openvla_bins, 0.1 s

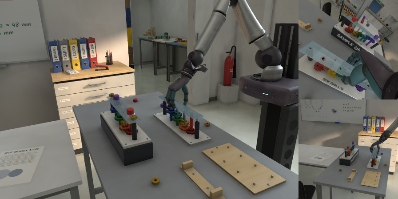R 145 24 1136, 9 96 26, -90 19 -38, 45, tips 15 16 124, 20 76 125, 4 76 125, -12 77 122, -28 73 109. Base. Camera 532, -4 -94 -34

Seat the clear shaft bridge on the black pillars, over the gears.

128 128 128 128 128 128 81 128 128 128 128 128 128 128 128 128 128 128 128 128 128 128 128 128 128
